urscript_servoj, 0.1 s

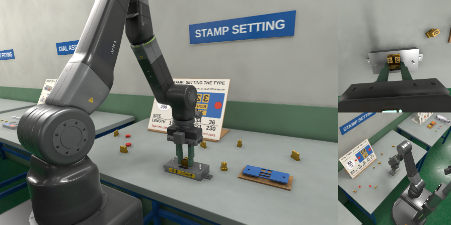R joints 5 41 111 0 29 -5, 425 -98 43, 0 0 -100, 0 -100 0, 30. Torso joints 518. Base. Camera -179 -455 392, 80 55 -24, 55 -83 -5
servoj([0.0880, 0.7113, 1.9297, -0.0008, 0.5027, -0.0895])
rq_move(185)
set_torso([0.518])
set_base([0.000, 0.000, 0.0000])

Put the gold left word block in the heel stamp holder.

servoj([0.0877, 0.7143, 1.9313, -0.0010, 0.4989, -0.0889])
rq_move(162)
set_base([0.000, 0.000, -0.0002])
